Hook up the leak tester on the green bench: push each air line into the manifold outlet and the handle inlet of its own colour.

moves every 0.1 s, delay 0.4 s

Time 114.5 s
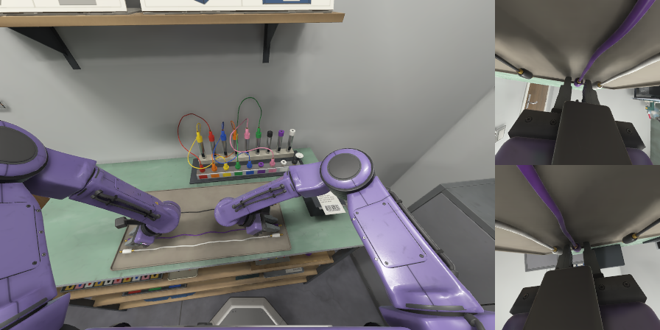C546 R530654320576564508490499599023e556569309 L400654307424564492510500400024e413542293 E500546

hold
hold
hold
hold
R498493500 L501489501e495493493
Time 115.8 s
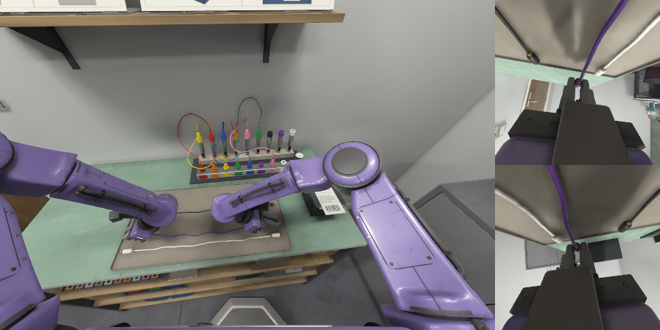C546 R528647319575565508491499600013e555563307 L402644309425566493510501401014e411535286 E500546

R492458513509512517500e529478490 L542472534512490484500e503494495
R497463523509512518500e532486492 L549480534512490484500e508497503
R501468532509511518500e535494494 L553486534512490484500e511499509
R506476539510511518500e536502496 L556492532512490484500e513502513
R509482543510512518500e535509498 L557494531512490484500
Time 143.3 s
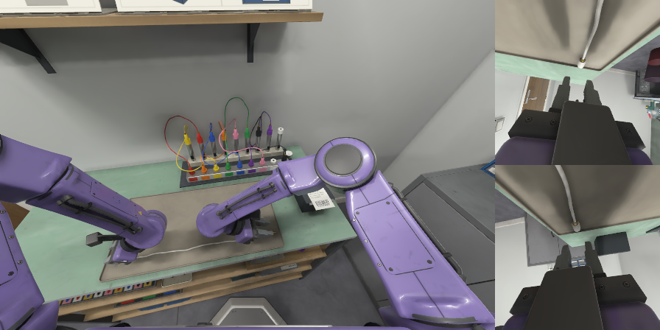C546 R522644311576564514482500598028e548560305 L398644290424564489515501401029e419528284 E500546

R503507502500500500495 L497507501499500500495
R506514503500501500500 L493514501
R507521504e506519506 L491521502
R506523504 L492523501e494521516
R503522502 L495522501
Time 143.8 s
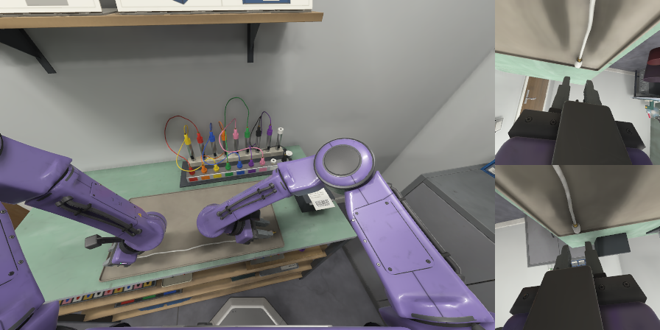C546 R522644311575564514482500598027e549560306 L398644290424564489515501401029e419528284 E500546

R502518501 L498518500
R500511500 L500511500
hold
hold
hold
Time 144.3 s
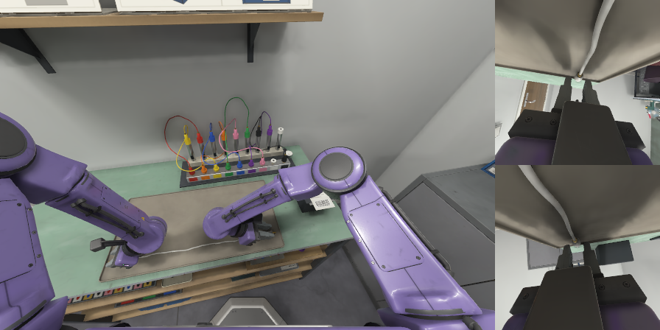C546 R524653312576564513483500599023e550567307 L395652290424564488516500401024e418535290 E500546

R500501500500501501477 L500500500500500499477
hold
hold
hold
hold
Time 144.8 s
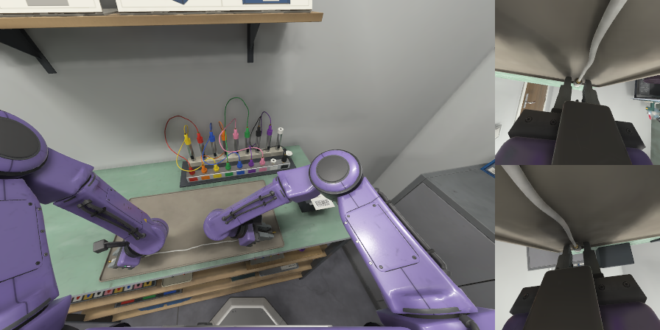C546 R524654313576564513483500598023e549569308 L395654290424564488515500401024e418537292 E500546

hold
R499493499 L500489501
R496484499 L501477504
R493470499 L503462513501499499500e497468470
R490461497501502502500 L506453522502498498500e494465461
R488454497503505505500 L509450533504496495500e489467455
R486452497506508509500 L513452541506494491500e487473456
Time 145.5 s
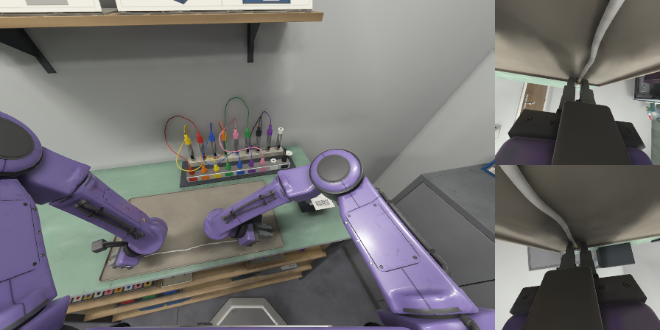C546 R524653312575564513483500599013e550568307 L395653290425565488515500401013e417537291 E500546

R486452499508510513500 L519456547509493488500e487481463
R487453501510512515500 L526461549510492486500e490488473
R490454507510513516500 L536468548511492486500e496494486
R494456515510513516500 L544474546511492485500e501498496
R499461526510513517500 L553482542511492485500e506500505
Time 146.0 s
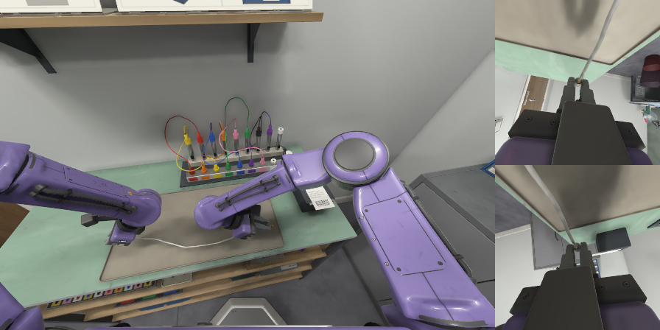C546 R518634312570571512491493599013e552553304 L400632304432572488522504402014e413522272 E500546

R504469535510513517500 L558488539511492485500e510501511
R508478541511514517500 L562493536511491485500e512502515
R512485546511514516500e537508502 L563495535511491485500
R513489547511513516500e537512502 L563495535512491484500
R514491549511513517500e536515502 L563495535512492484500
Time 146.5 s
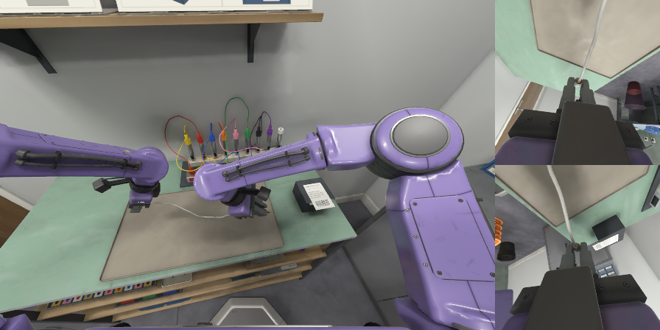C546 R516617319553584511513479597013e565542300 L418622323450586494535513407014e414520270 E500546

R514492549511513517500e533515501 L563495535512492484500
R514492549511513517500e530515500 L563494535511492484500
R514492549511513517500e526516500 L563494536511491484500
R514491549511513517500e525516499 L563494536511491485500
R514491549511513517500e522515499 L563494536511491485500
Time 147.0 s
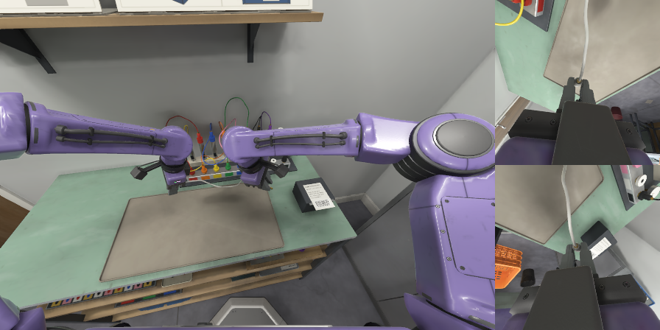C546 R520612336536592516536471589013e577546301 L442619336468595502548518414014e419521276 E500546

R515491549511513517500e520515499 L564494536512492485500
R515491549511513517500e517514499 L563494536512492484500
R514491549511513517500e514514499 L563494536512492484500
R514490550512513516500e512514499 L563493536512491484500
R514490550512513517500e509514501 L563493536512491485500
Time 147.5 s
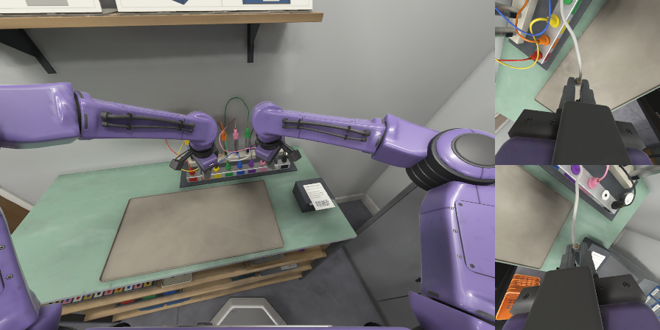C546 R526609357517595525559470575013e588552300 L468616351488598514563519424014e428524283 E500546

R514490550512513517500e507513501 L563492536512491485500
R515490549511513517500e505511501 L562493536511492485500
R515490549511513517500e503512502 L562492536511492484500
R514489550511513517500e500512503 L562492536512492484500
R514489550511513517500e497513505 L561495537512491484500
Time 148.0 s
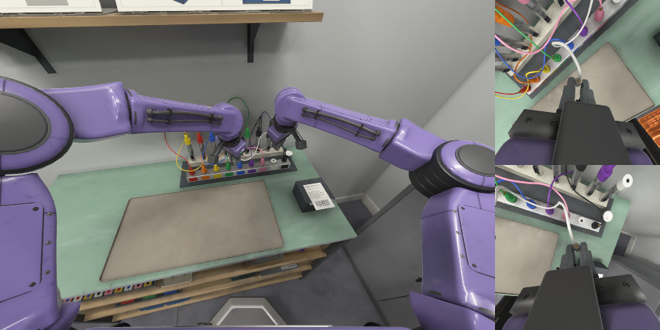C546 R533605378500592538579476557013e594558300 L495613366506595530575515436014e439528290 E500546

R514490550511513516500 L560501537512491485500
R514493550510511514500 L553517536511492486500
R513498550508509511500 L544533534509494488500
R509506546506505508500 L528545527507496492500
R505512540 L514550520
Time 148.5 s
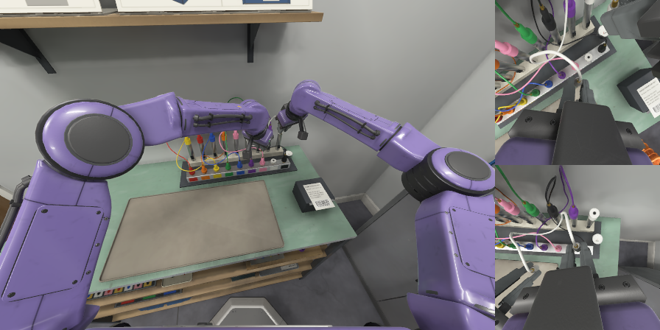C546 R539600399487584553592490538013e595563302 L520610381522586546585506448014e454536295 E500546

R501517528 L504545513503499498500
R498517518501501500500 L500537507
R497512509 L499524503
hold
R498502500 L500504500
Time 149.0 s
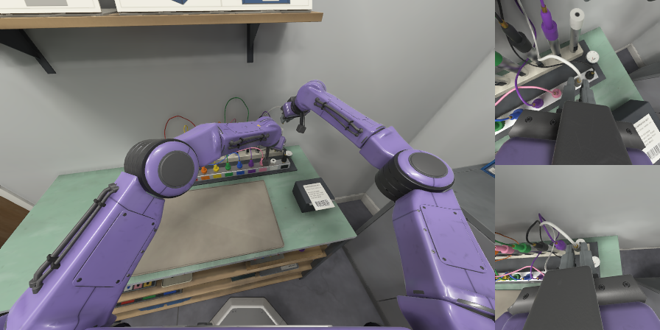C546 R545602418482577562596500528013e585568306 L535624393529578556589500454014e468553300 E500546

hold
hold
hold
R500503500 L499504499
R500506499 L499509499e499505502
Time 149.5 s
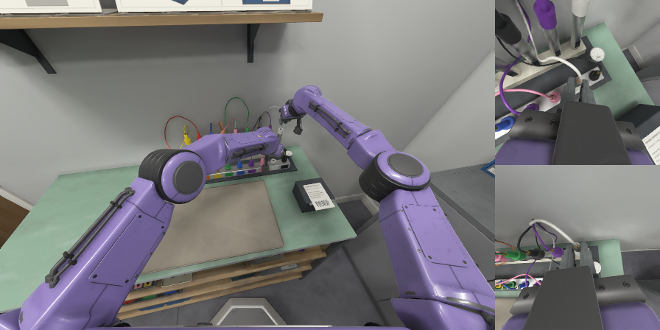C546 R544606422483576562596500527013e579570308 L535632395529577557589500455014e470560301 E500546

R500510499 L500513498e499507502
R500512499 L500514499e499509503
R500514500499500501500 L500514500500499500500e499510503
R500514500 L500514500e499511503
R499514500 L500514500500500501500e500513504
R499515500498500500500 L500515500499500501500e499515503
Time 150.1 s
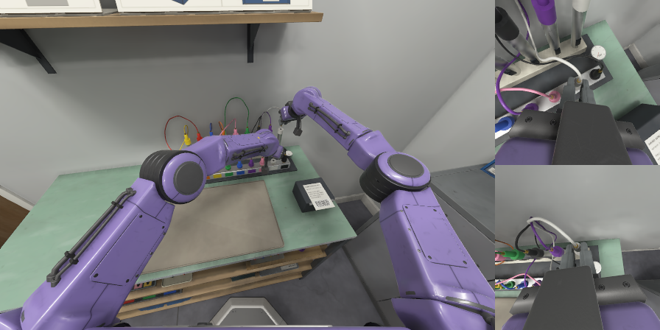C546 R544608422483576562596500527013e580571308 L535634395529577557589500455014e470562302 E500546

R500516500 L500515500498500501500
R500519500496499499500 L500519500497500501500
R500520500495499499500 L500521501496500502500
R500524500 L500524501
R500524500494500499500 L500524501495500503500
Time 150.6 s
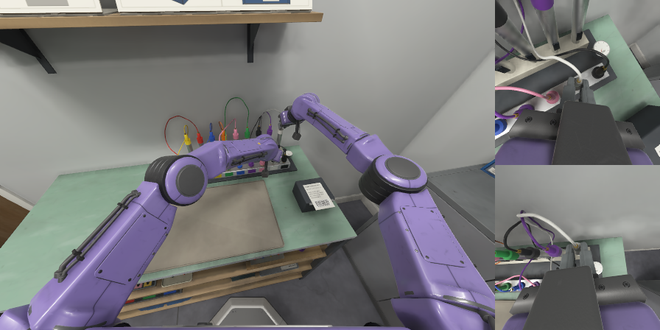C546 R544612422482576562596501527013e580573308 L535639395529577557589500455014e469566303 E500546

R500519500 L500520501
R500512500496500499500 L500512500498500502500
R500504499498499499500 L499504500499501501500
R500500499499499500500e511498498 L499500500500501500500
R500497499e506500499 L499497500
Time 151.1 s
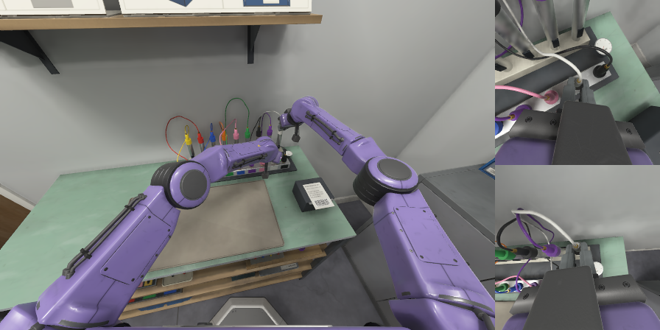C546 R545615424482576562596501527013e578575311 L535641397529577557590500455014e470571306 E500546

L499496500500500500500
hold
hold
hold
R500498499500500500515 L499498500500500500515
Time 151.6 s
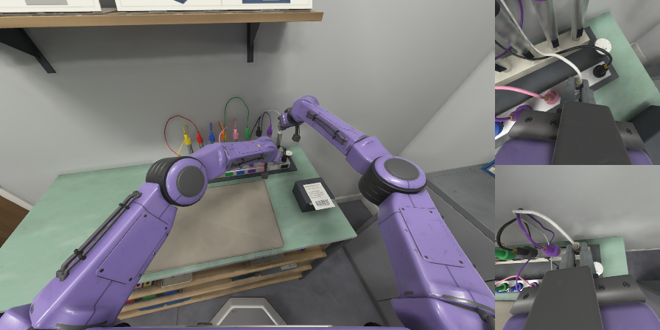C546 R544614422482576562596501527013e580574308 L535641395529577557589500455014e469567303 E500546

L499499499
R502493493 L498496494
R504489484 L497493488
R509482470 L496484481
R512478454e559484476 L494478472
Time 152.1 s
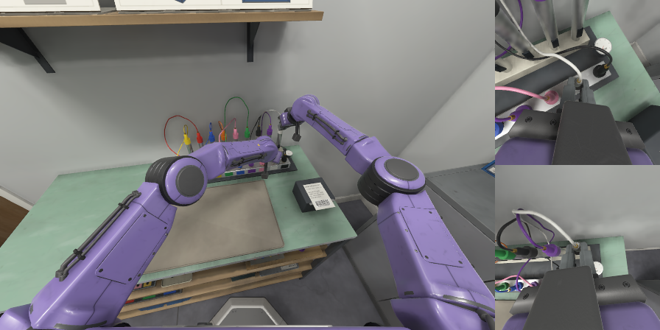C546 R544614422482577561596501528018e580574308 L535641395529577557589500455022e469566303 E500546

R515479441e564485469 L493475464e493449484
R516482434e563488463 L491475459500500500540e493449479
R519486433e558491459 L486479458499500500540
R522488434499499500540e553494456 L479483460499500500540
R529488437499499500540e549498453 L471486463499500500533e491457472
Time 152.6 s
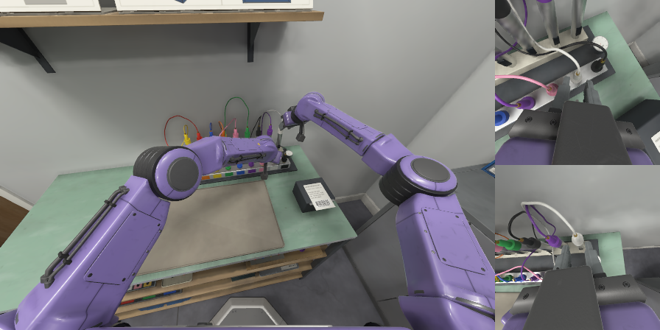C546 R546609414482577562596501527028e592570303 L533636389529577557589500455029e468557301 E500546

R536487441499499500540 L467488465e490461472
R544487446499500500529 L464488467e489465471
R549486452 L463489469e492468469
R551487458 L463490471e494472469
R550487463 L465491473
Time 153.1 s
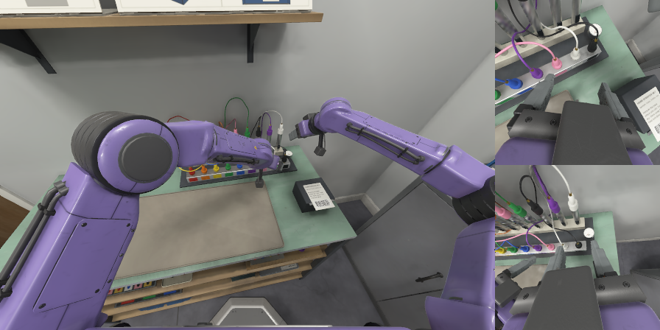C546 R555602387482576562596501528064e616567287 L526628373529577557589500455094e466536290 E500546

R542490470 L471493478
R532492478 L478495483
R519496487 L487497490
R509498495
L498500500
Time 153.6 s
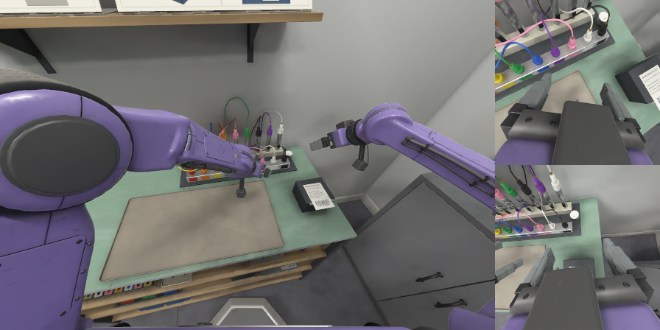C546 R574596367481576562596501528093e631570265 L511622361529577557589499455094e463522277 E500546

hold
hold
hold
hold
hold
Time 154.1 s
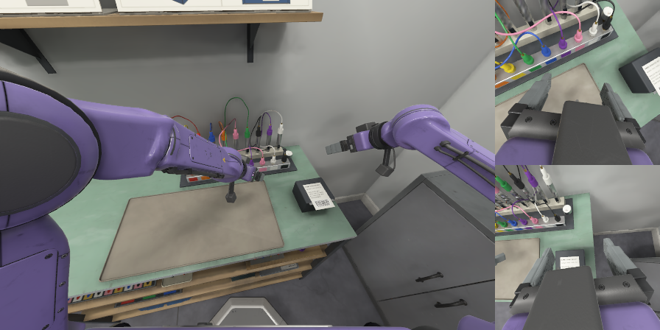C546 R583594361481577561596501528093e634572257 L505621356529577557589499455094e462519273 E500546

R500500500
hold
hold
hold
hold
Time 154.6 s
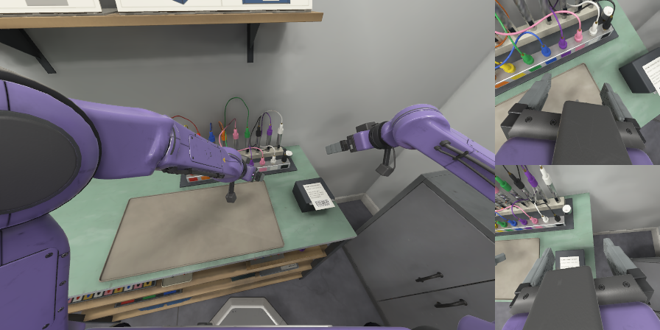C546 R583594361481577561596501528093e634572257 L505621356529577556589499455094e462519273 E500546

hold
hold
hold
hold
hold
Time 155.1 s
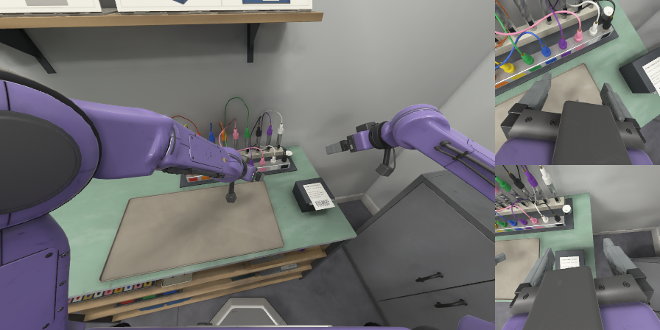C546 R583594361481577561596501528093e634572257 L505621356529577556589499455094e462519273 E500546

done
